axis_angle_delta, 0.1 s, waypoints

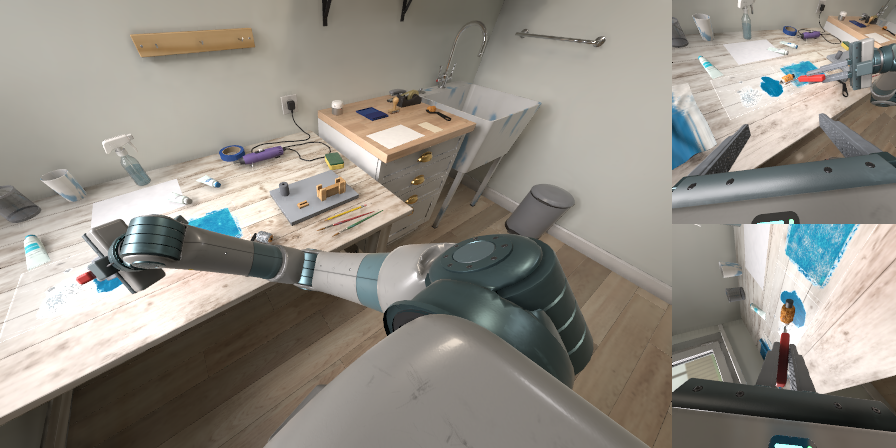R 645 129 135, 67 51 -54, -62 -2 -79, 17. L 563 360 184, 45 -63 -63, -62 -73 30, 128. Base. Camera 113 -52 550, 50 -48 -72, -69 -72 0

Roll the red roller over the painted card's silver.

right position: 0.1 3.5 0.2; rotation: 0.40 0.58 -0.71 8.0; gripper: 0.0
left position: 0.0 -0.1 0.1; rotation: 0.32 0.26 -0.91 0.4
base: 0.0 0.0 0.0
